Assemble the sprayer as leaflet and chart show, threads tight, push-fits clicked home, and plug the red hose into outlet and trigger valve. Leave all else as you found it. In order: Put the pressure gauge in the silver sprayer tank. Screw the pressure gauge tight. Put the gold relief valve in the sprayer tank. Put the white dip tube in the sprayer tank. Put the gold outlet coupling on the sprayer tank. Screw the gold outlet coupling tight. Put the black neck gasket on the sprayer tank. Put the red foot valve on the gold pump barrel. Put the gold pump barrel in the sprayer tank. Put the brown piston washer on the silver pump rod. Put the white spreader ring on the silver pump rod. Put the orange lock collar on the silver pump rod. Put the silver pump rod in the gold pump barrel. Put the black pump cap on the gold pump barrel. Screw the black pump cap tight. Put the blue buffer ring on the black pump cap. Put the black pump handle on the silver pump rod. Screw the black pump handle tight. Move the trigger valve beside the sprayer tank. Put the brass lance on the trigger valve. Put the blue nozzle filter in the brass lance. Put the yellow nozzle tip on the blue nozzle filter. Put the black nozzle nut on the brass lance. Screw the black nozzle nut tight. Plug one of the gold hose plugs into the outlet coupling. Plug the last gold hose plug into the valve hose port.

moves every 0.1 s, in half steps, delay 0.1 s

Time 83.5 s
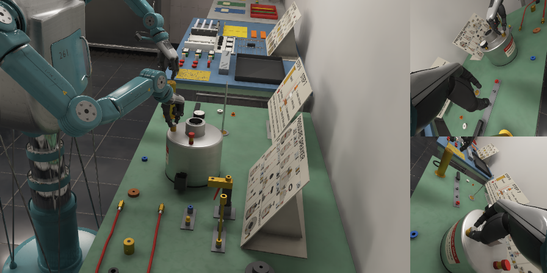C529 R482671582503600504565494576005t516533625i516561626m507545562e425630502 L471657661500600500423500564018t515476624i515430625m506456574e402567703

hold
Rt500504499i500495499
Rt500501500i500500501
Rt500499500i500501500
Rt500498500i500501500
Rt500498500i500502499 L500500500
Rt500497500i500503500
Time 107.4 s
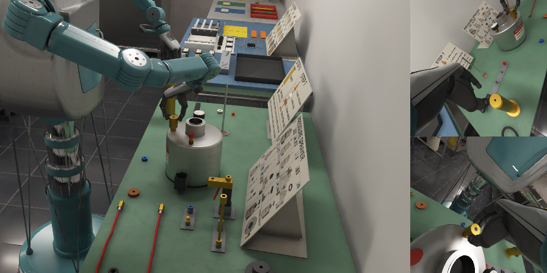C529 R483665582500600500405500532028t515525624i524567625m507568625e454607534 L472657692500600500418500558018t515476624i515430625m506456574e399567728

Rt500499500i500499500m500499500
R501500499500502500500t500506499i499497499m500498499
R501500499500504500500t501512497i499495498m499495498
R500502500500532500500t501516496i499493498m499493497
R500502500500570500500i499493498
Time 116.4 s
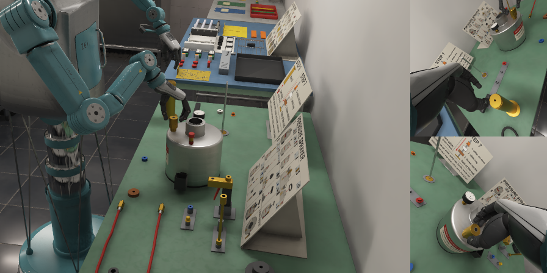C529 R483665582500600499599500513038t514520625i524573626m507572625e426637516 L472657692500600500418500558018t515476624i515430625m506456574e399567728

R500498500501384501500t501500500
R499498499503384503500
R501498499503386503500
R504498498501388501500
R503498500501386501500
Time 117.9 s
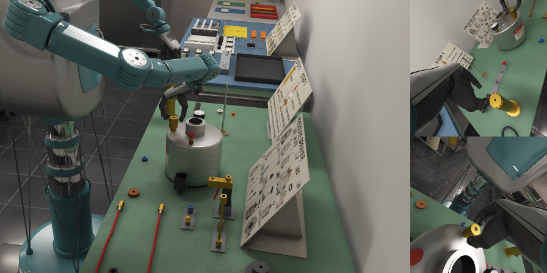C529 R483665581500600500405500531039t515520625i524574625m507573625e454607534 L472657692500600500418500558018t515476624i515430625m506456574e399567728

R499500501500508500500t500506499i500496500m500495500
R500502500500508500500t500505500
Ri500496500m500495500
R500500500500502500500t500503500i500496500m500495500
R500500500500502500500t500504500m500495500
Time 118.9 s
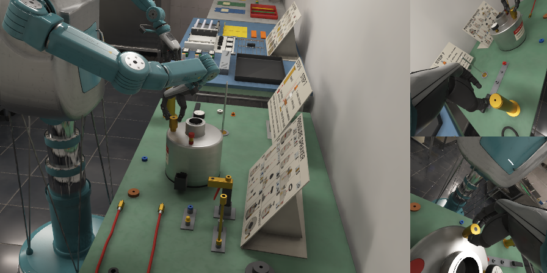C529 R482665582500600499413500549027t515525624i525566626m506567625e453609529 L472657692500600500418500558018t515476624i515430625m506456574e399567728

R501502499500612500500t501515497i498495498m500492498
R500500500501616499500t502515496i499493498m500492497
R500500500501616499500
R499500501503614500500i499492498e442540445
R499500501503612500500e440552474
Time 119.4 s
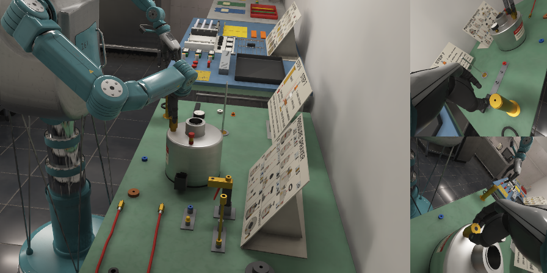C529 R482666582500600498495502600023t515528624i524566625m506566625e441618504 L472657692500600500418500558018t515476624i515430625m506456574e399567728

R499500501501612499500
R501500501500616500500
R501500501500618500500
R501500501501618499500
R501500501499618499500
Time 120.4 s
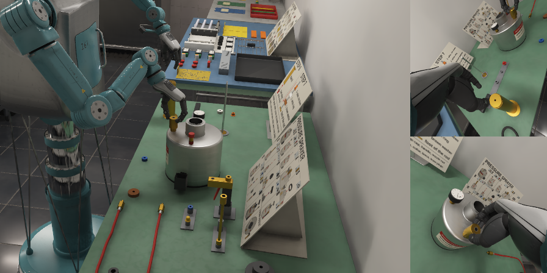C529 R482666582500600501588501453023t514527624i524564625m506565625e425640533 L472657692500600500418500558018t515476624i515430625m506456574e399567728

R500498500
R500500500499500501500
R501500501t502513497i499496499m500495499
R501500501499496501500t501505499i500498499m500498499
R501500501499492501500t500499500i500501500m500501500
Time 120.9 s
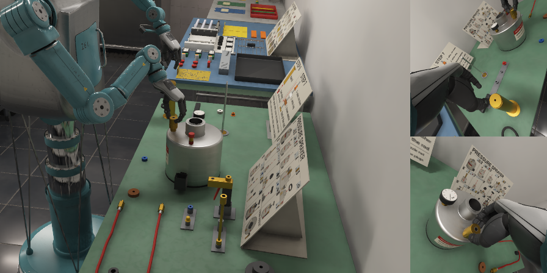C529 R482666582500600500582500442023t515527624i524565625m506565625e425640537 L472657692500600500418500558018t515476624i515430625m506456574e399567728

Rt500499500i500501500
R500500500499492501500t500498500i500502500m500502500
R500500500499458501500t500498500i500503500m500502500e504496455
R500500500500420500500t500495500i500506500m500505500
R499502499500396500500i500506500m500505500
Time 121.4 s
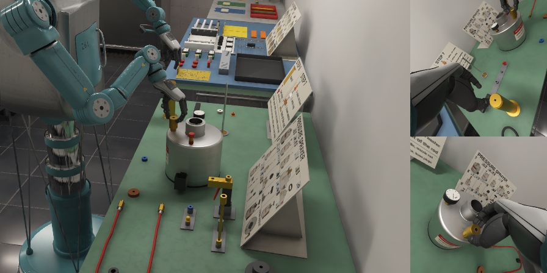C529 R483665582500600500589500455028t515524624i524567625m506567625e426640532 L472657692500600500418500558018t515476624i515430625m506456574e399567728

R499502499500388500500t501498500m500504500e508472389
R499500501499384501500
R500500500500384503500m500501500
R499500499503384503500
R499500499503384503500
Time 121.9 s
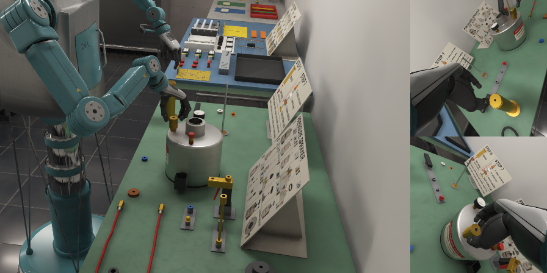C529 R482666582500600498585501552037t515521624i524573625m506572625e429631506 L472657692500600500418500558018t515476624i515430625m506456574e399567728

R501498499501386501500m500501500
R504498498501388501500
R503498500501388501500
R501498501501386501500
R500498503501384501500
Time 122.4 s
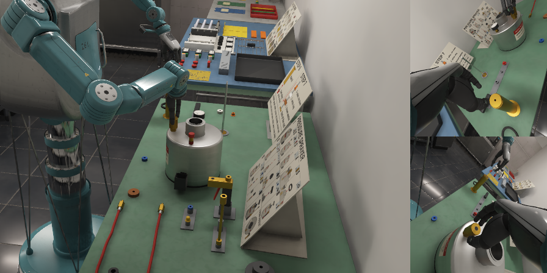C529 R482666581501600498498502600038t515521624i524573625m506573625e441618503 L472657692500600500418500558018t515476624i515430625m506456574e399567728

R499498501500384503500
R500498500500384503500
R500500500499386501500
R499498501499422501500
R499498501497468500500
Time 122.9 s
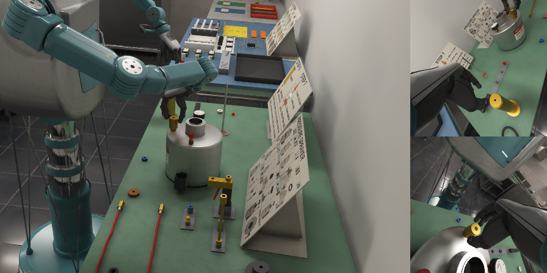C529 R483666582500600501412500547038t515521624i524573625m506574625e453608529 L472657692500600500418500558018t515476624i515430625m506456574e399567728

hold
hold
R500500500500504500500t500501500i500499500m500499500
R500500500500508500500t500505500i500496500m500496500
hold
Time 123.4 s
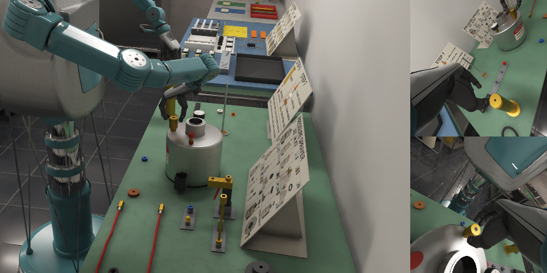C529 R482665582500600500406500535038t515521624i524573625m506573625e454607533 L472657692500600500418500558018t515476624i515430625m506456574e399567728

R501500499500504500500t500504500i500496500m500496500
Rt500504500i500496500m500496500
R500500500500502500500t500504500i500496500m500496500
R500500500500502500500i500496500m500496500
R500500500500510500500t499500500i499500500m500501500
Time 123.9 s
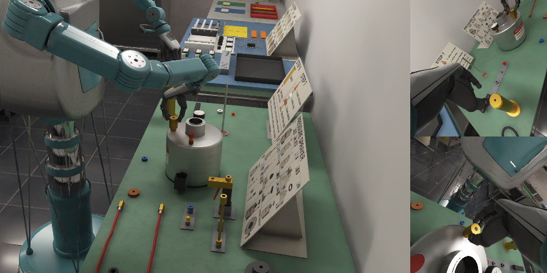C529 R483665582500600500408500539026t516527624i524567625m506567625e454607532 L472657692500600500418500558018t515476624i515430625m506456574e399567728

R500500500500542500500t500506498i499498499m500498499
R500502500500578500500t501512497i499495499m500495498
R499502499500602500500t502516495i499493498m500493497e463534399
R499500499500612500500t502515496
R500500500500614500500i499492498m500493498
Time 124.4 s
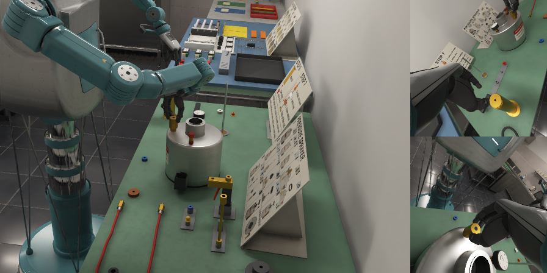C529 R483666582500600499438501578023t514528624i524566625m506566625e450613518 L472657692500600500418500558018t515476624i515430625m506456574e399567728

R500500500501616499500t503514496
R499500501501614499500e440540447
R499502501503610500500e441552475
R499502501503612500500
R500502503500614500500
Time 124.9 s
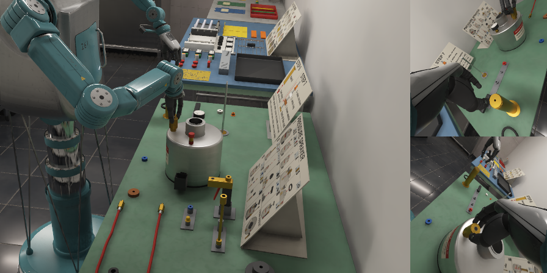C529 R482666582500600499536501593023t515528624i524566625m507566625e435623501 L472657692500600500418500558018t515476624i515430625m506456574e399567728

R501502501500616500500
R501500501500616500500
R501500501499618499500
R501502501499618499500e495534608
R501500501497616500500
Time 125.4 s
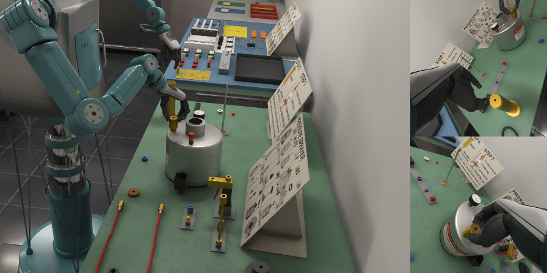C529 R482666582500600500599500514023t515527624i524565625m507565625e426637515 L472657692500600500418500558018t515476624i515430625m506456574e399567728

R501500501497610500500t504516496i498494498m499495498
R501500501497574500500
R501500501497530500500
hold
hold
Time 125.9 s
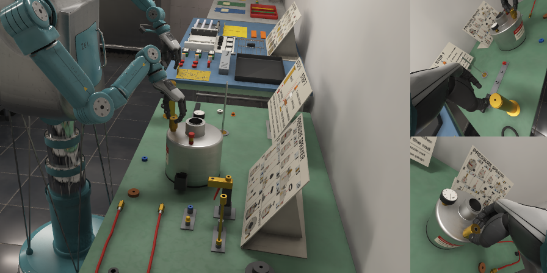C529 R482666582500600500582500442023t514527624i523565625m505565625e426640536 L472657692500600500418500558018t515476624i515430625m506456574e399567728

R501500501499496501500t503513497i500495499m500497499
R503500500499492501500t501505499i500498500m500499500
Rt500499500i500501500m500501500
R501500501499490501500t500499500
R501502501499456501500t500499500i500502500m500502500e506494453
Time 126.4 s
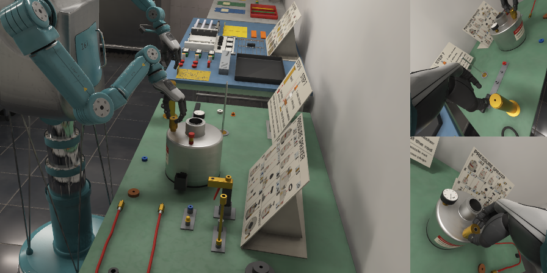C529 R483666582501600500583500445025t515525624i524565625m505565625e426640536 L472657692500600500418500558018t515476624i515430625m506456574e399567728

R500502500499418501500t500499500i500503500m500503500
R499502499499396501500t500496500i500506500m500506500
R499502499499388501500t500496499e506472391
R499500499500386503500t500497500
R499500499500386503500i500502500m501502500
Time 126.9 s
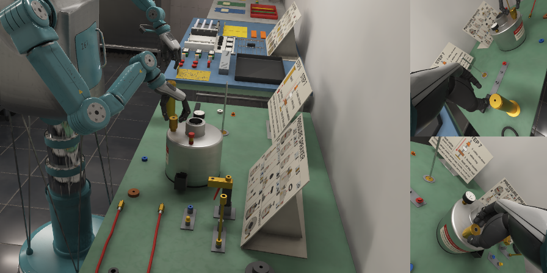C529 R483666582500600499599500513035t515521624i524571625m505571625e427636515 L472657692500600500418500558018t515476624i515430625m506456574e399567728

R499500499501386501500
R500500500501386501500
R501500499501388501500
R501500499503390503500
R503500500500388503500
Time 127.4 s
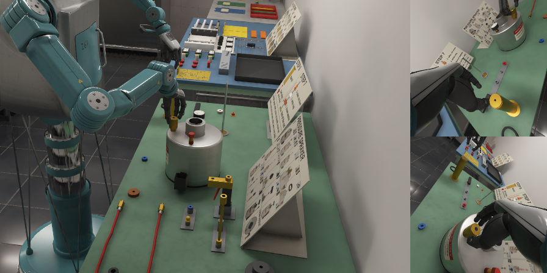C529 R482666582501600498539501592038t515520624i524573625m506573625e435622500 L472657692500600500418500558018t515476624i515430625m506456574e399567728

R501498501501386501500
R500498503501386501500
R500498503500386503500
R499498501500384503500
R499498501499390501500
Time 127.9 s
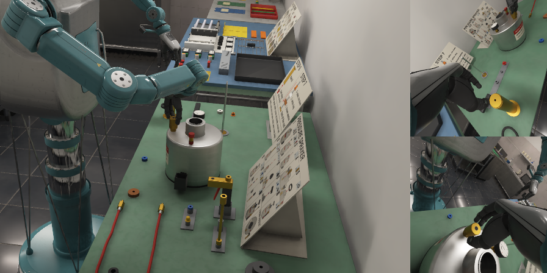C529 R483666581501600500441501581038t515520624i524573625m506573625e449613516 L472657692500600500418500558018t515476624i515430625m506456574e399567728

R499498501499428501500
R500498500499472501500
hold
hold
R499500501499504499500t500503500i500499501m500499501
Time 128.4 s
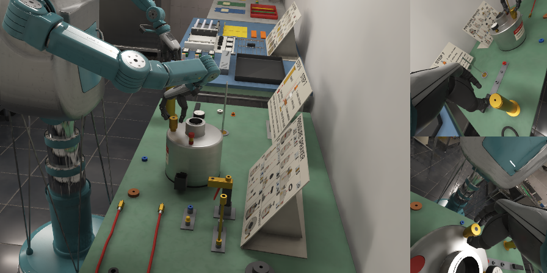C529 R483666581500600500408500540038t515520624i524573625m506573625e454607531 L472657692500600500418500558018t515476624i515430625m506456574e399567728

R499500501499506499500t500506500i500496501m500496501
R500500500500506500500i500496500
Rt500505500i500494500m500494500
R500500500500502500500t500505500i500494500m500494500
R500500500500510500500i500494500m500494500
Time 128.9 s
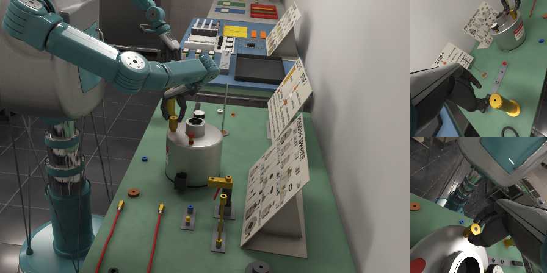C529 R483666582500600500410500543028t515526624i524569626m506569626e454608530 L472657692500600500418500558018t515476624i515430625m506456574e399567728

R500500500500542500500t500501499i500498499m500499499
R500502500500578500500t501513496i499494498m500494497e476526420
R501502499500602500500t503526491i498488496m499489495
R500500497500612500500t504533487i498484494m499484493
R499500499501614499500
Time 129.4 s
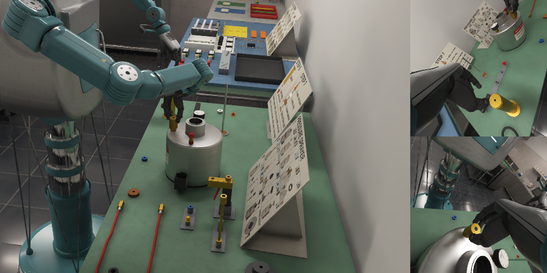C529 R483666582500600499441501581023t514528624i524566625m506565625e449613516 L472657692500600500418500558018t515476624i515430625m506456574e399567728

R500502500501614499500i497483494
R499504501503612500500t506531487e442538451
R499506501501608499500e443550479
R501506501501592499500
R501506501501574499500
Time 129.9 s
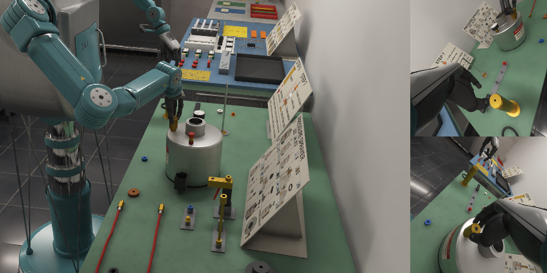C529 R482666582500600499539501592021t514529624i524565625m506565625e435622500 L472657692500600500418500558018t515476624i515430625m506456574e399567728

R501508501500564500500
R501508501500562500500
R501506501500564500500
R501506501499564499500
R501506501499562499500
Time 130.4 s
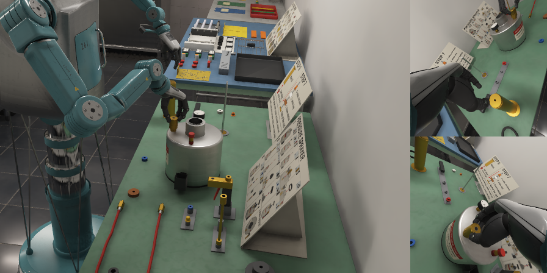C529 R482666582500600500586500551021t515529624i523565625m506564625e428632505 L472657692500600500418500558018t515476624i515430625m506456574e399567728

R501506501497562500500
R501506501499564501500
R501506501500564500500e502514557
R501506501499562499500
R503506500497562500500
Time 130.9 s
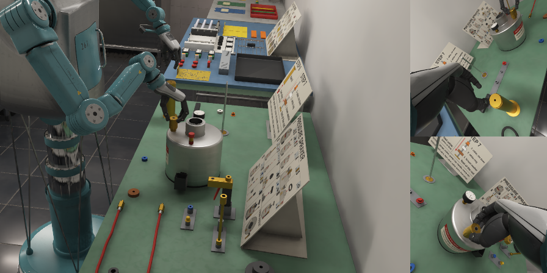C529 R482666582500600501600500496021t514529624i523565625m506564625e426638519 L472657692500600500418500558018t515476624i515430625m506456574e399567728

R503506500499564501500
R503506500497560500500
R501506501497540500500e506498541
hold
R501506499t511532487i498485495
